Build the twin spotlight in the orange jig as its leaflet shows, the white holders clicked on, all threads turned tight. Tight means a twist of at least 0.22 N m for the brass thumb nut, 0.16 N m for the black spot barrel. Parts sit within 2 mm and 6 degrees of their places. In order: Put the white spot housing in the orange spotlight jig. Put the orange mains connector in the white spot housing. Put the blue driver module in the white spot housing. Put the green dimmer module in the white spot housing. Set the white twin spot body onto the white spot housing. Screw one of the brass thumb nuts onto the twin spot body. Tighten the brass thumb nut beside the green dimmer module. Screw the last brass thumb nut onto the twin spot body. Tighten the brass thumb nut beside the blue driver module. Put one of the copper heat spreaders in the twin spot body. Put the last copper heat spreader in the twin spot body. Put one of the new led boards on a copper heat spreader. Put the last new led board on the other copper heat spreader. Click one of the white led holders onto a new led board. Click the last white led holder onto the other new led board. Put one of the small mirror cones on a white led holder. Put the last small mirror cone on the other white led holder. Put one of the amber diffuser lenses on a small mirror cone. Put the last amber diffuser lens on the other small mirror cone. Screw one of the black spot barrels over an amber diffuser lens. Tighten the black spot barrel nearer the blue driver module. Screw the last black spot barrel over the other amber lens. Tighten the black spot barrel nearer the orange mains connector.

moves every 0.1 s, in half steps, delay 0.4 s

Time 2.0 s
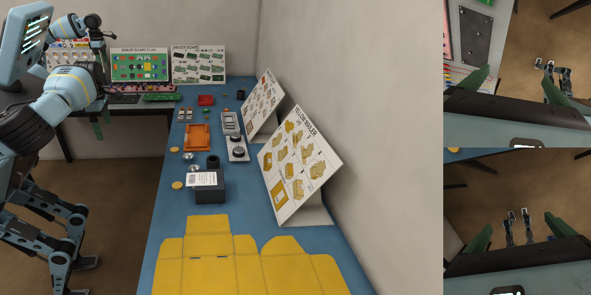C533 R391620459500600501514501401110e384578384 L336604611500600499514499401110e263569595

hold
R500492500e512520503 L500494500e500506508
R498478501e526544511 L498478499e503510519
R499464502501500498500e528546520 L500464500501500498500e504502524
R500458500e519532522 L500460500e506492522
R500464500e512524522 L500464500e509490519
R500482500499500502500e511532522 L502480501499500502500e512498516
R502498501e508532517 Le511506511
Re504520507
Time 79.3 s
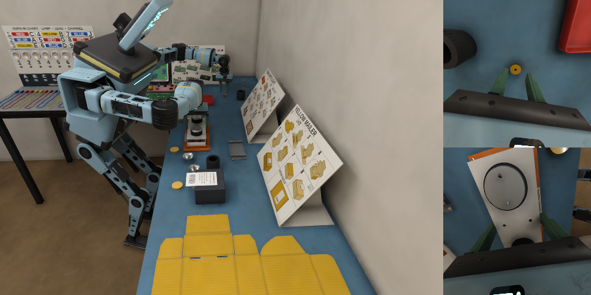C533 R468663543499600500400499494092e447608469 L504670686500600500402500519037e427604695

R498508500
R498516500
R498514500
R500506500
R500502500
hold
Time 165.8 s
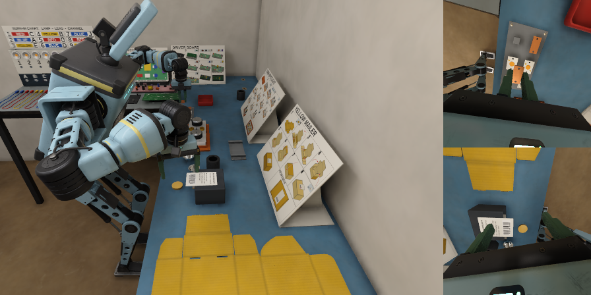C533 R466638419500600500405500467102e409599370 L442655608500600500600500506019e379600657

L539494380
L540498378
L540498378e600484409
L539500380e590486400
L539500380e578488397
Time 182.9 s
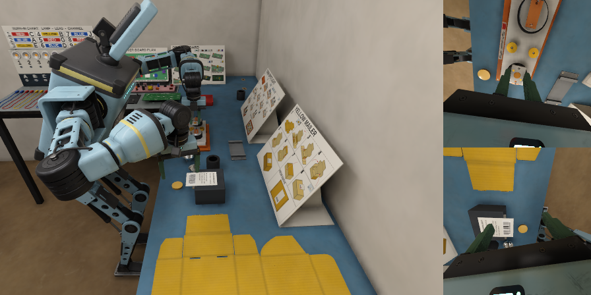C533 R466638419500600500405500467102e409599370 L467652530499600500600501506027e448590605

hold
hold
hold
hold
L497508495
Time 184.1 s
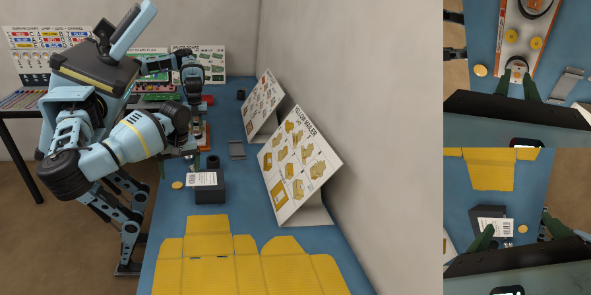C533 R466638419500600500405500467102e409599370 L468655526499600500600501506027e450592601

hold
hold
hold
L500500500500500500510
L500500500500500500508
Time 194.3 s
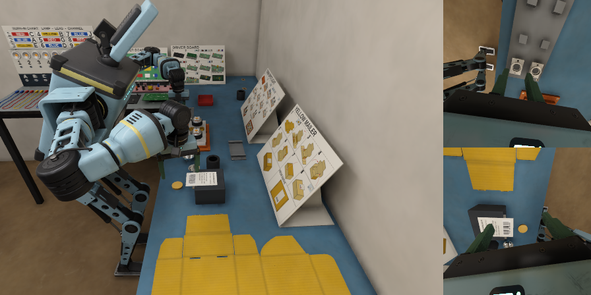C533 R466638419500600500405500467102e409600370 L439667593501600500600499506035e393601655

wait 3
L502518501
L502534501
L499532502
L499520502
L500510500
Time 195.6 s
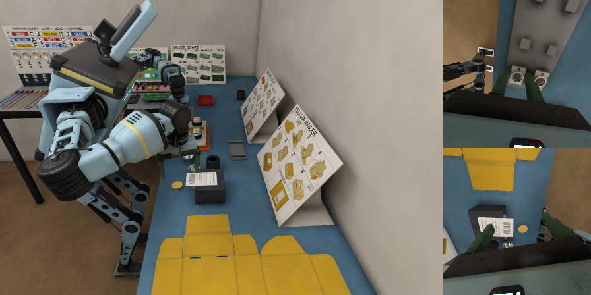C533 R466638419500600500405500467102e409600370 L439675594501600500600499506035e393604655

hold
hold
hold
L501476496
L503450490
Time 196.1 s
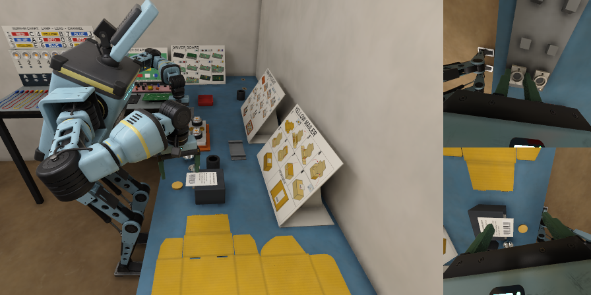C533 R466638419500600500405500467102e409600370 L439675594501600500600499506027e393604655

L516424465500500500500e536472489
L527414441e571460476
L536422421499500502500e597456458
L542438408e607458444
L547460397
L551480390
L552494386
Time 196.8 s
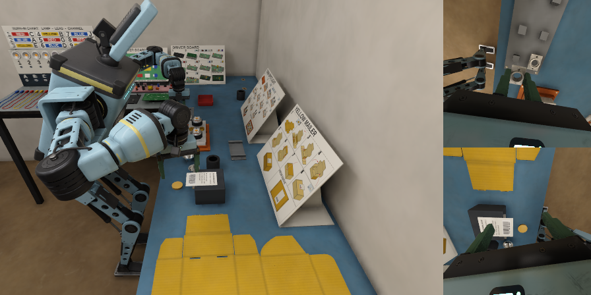C533 R466637419500600500405500467102e409599370 L442660587501600500600499506027e401598652

L552496386e594488399
L552498388e580484397
L551498390
L543500402
L537502419
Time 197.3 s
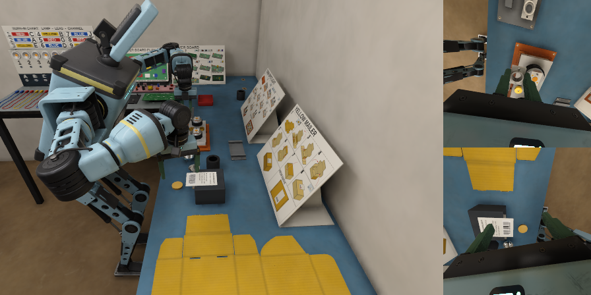C533 R466638419500600500405500467102e409599370 L454651559499600500600501506027e430591633

L524506451
L512510478
L505508495
hold
hold
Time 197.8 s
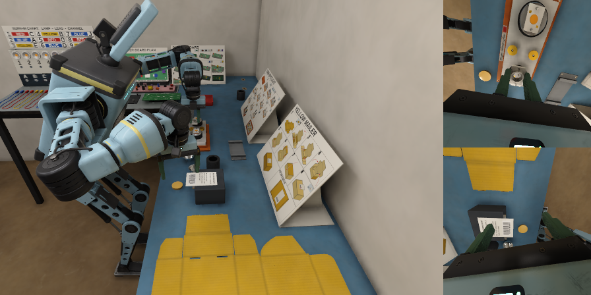C533 R466638419500600500405500467102e409599370 L466650532499600500600501506027e447589607

hold
L500500500
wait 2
L498508493
L497514487
L499512487
L500508492
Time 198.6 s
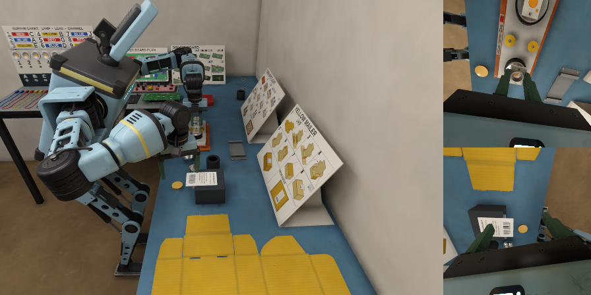C533 R466638419500600500405500467102e409599370 L468652529500600500600500506027e449590604

L499510496
L498514499
L500514500
L500514500
L500518500
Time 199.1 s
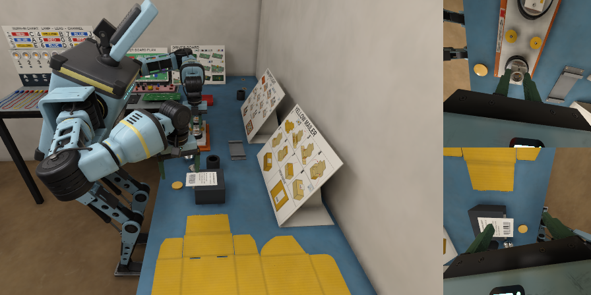C533 R466638419500600500405500467102e409599370 L468654526500600500600500506027e450591602

L500522500
L499520502
hold
L500504500
L500496500
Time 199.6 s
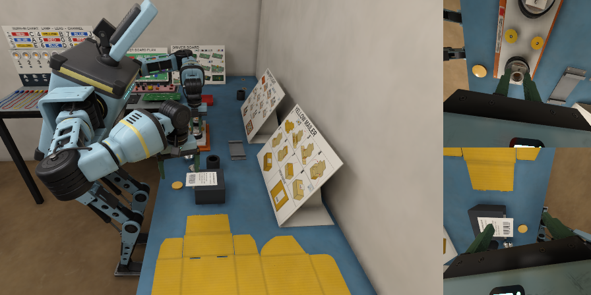C533 R466638419500600500405500467102e409599370 L468657526500600499600500506027e450593601

L500494500
hold
hold
hold
hold
L500496500500502500510
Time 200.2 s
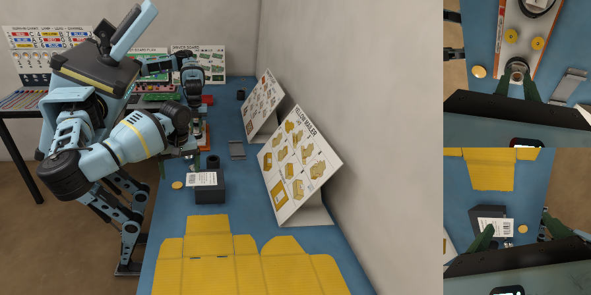C533 R466638419500600500405500467102e409599370 L468658526499600500600501506027e450593601

L500496500500502500508
hold
hold
hold
hold
L498480501
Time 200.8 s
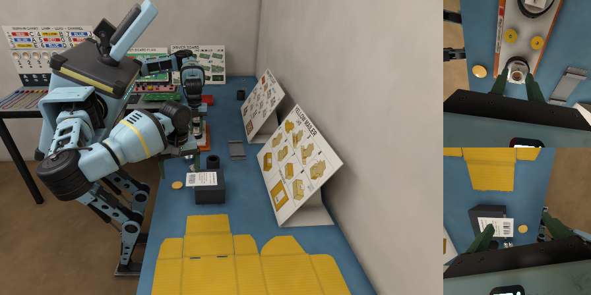C533 R466638419500600500405500467102e409599370 L468657526500600499600500506035e450593601

L498460508
L493466533e485476533
L483484564500498500500e473486559
L476494597501498498500e457496588
L472498617e440502604
L468504624e427506608
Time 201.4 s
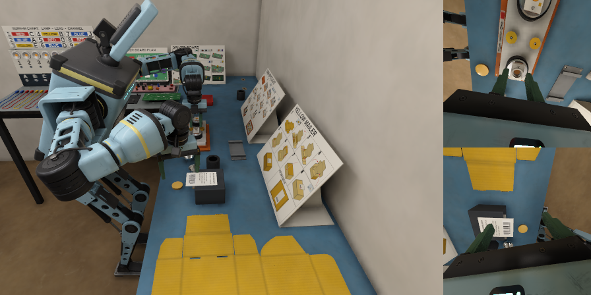C533 R466638419500600500405500467102e409599370 L467652528500600499600500505035e449591602

L468502624
L466510623
L467514620
L471534614
L473556607e407530558
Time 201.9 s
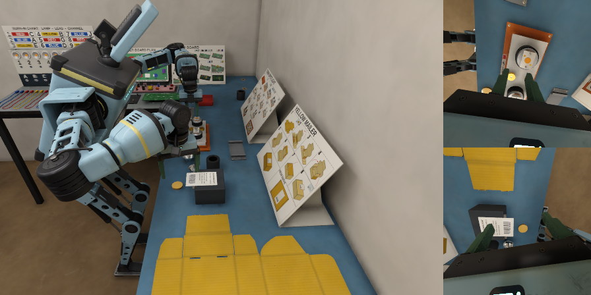C533 R466637419500600500405500467102e409600370 L460650556501600499600499506035e436590626

L478566587
L483562568
L488544544
L494524523
L497510510
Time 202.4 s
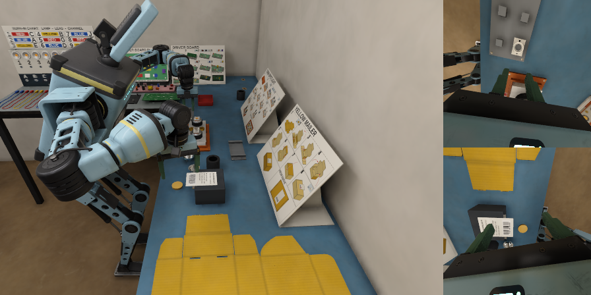C533 R466638419500600500405500467102e409600370 L452660586501600499600499506035e410597648

hold
hold
hold
hold
hold
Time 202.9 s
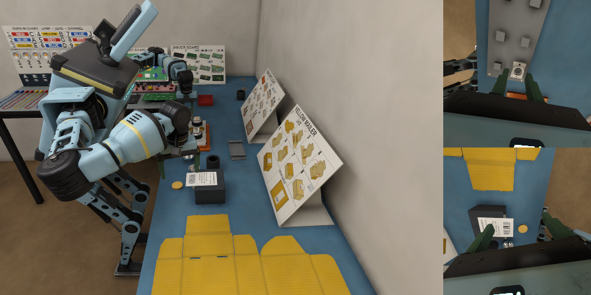C533 R466638419500600500405500467102e409600370 L450668595501600499600499506035e400601653

hold
L502518499
L504534499
L502534499
L502522501
L500510500
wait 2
L500500500500500500465
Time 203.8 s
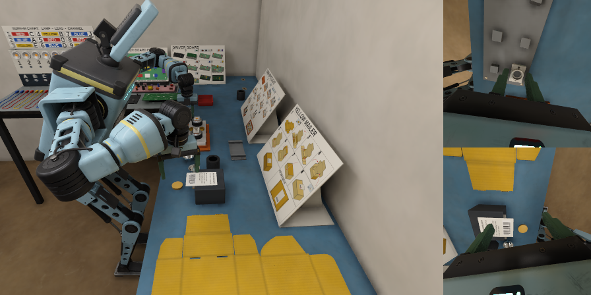C533 R466638419500600500405500467102e409600370 L451673595501600500600499506035e401603652

hold
hold
hold
hold
hold
L501478498
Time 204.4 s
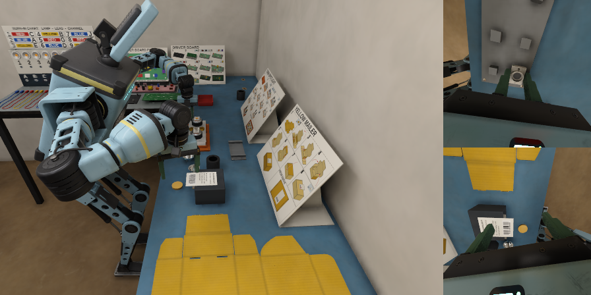C533 R466638419500600500405500467102e409600370 L451675595501600500600499506028e401603652

L505454491
L512428472500500500500e524472490
L520418451e548464478
L531422432501500502500e573462462
L539436417e586466451
L542454408499500502500e589472441
L540468405e584476436
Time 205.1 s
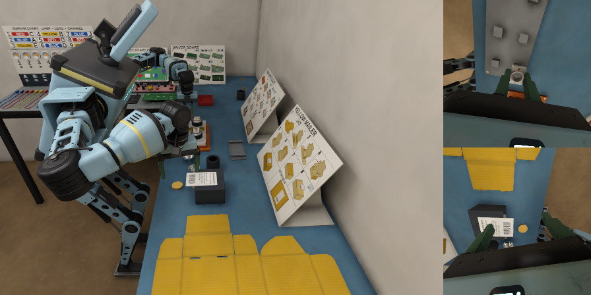C533 R466638419500600500405500467102e409600370 L452666592501600499600499506027e403600652

L536482421e568484440
L527500441e548494455
L515510469
L507514489
L500512500
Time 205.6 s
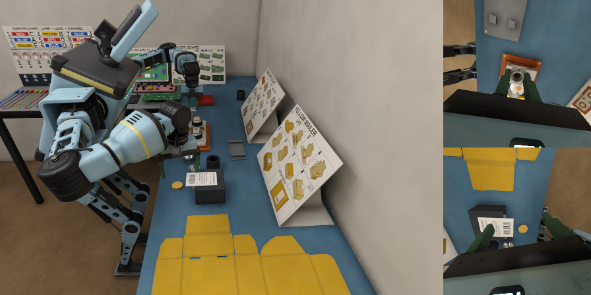C533 R466637419500600500405500467102e409600370 L462650570499600500600501506027e425591638

hold
L500500500
hold
hold
hold
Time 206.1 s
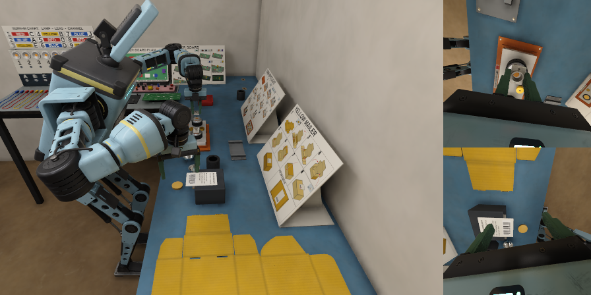C533 R466638419500600500405500467102e409600370 L465652562499600500600501506027e432591631

hold
L500508492
L502514484
L504512486
L503508490
L499510496
L500514500
L500514500
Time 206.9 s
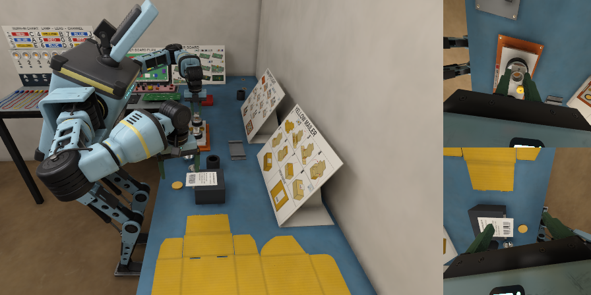C533 R466638419500600500405500467102e409600370 L466654560499600500600501506027e433592630

L500514500
L500518500
L500524500500500500500
hold
hold
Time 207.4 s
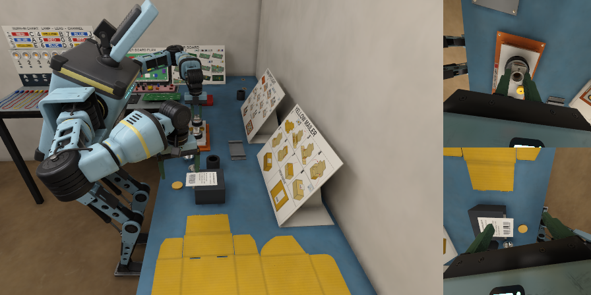C533 R466638419500600500405500467102e409600370 L466656559499600500600501506027e434593629

L498504499
L498496499
L500494500
L500494500
hold
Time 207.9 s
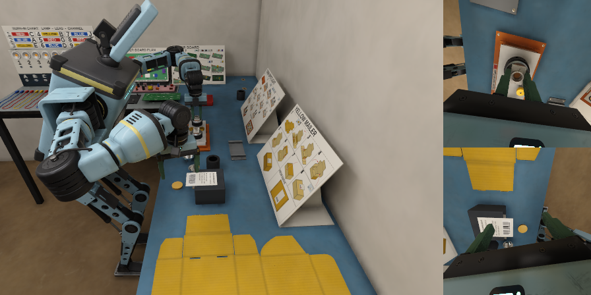C533 R466638419500600500405500467102e409600370 L466658559500600500600500507027e434594629

hold
hold
L500496500500500500510
L500496500500500500508
hold
hold
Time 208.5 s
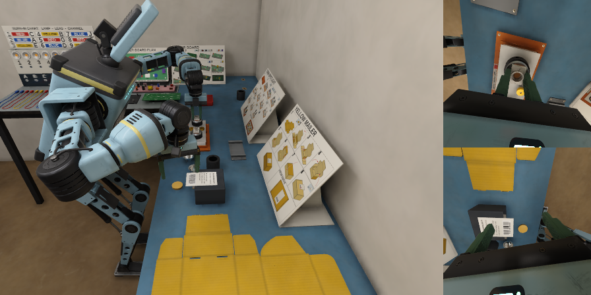C533 R466638419500600500405500467102e409600370 L466657559499600500600501507027e434594629

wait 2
R503502519 L499480502
R505504543 L498460508
R508508571 L491460533
R510512592 L483470564e449486550
R513512605 L475474593e426492567
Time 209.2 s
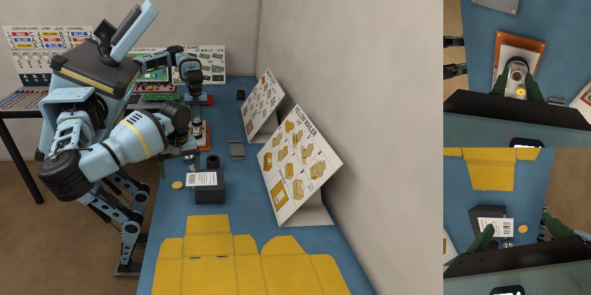C533 R466638419500600500405500467102e409600370 L466657559499600500600501506035e434594629

R514512609 L468476609e410502573
R514512609 L466478615500500500500e399510568
R514512608 L468478618e394512562
R513510591 L468476616e395516552
R509510573 L469476614e400514539
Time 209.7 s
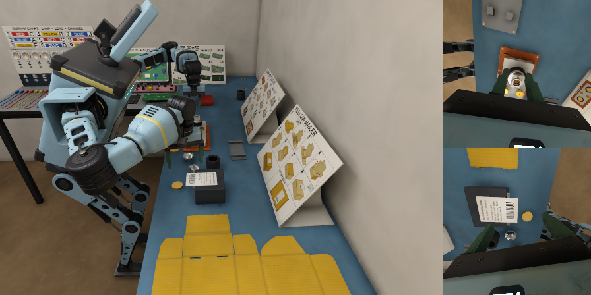C533 R468640438500600499405500467102e424600378 L463648572500600500600500506035e423590639

R504506547 L470480602
R502502523 L475484584
R502502509 L484488558
L492494529
L499498512
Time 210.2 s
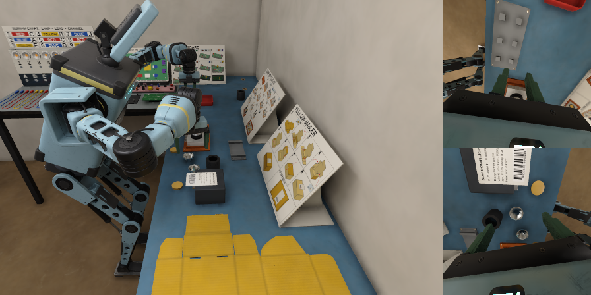C533 R471643464499600499405499468102e444601394 L454641603500600499600500506035e395594654

hold
L500500500
hold
hold
B500503498
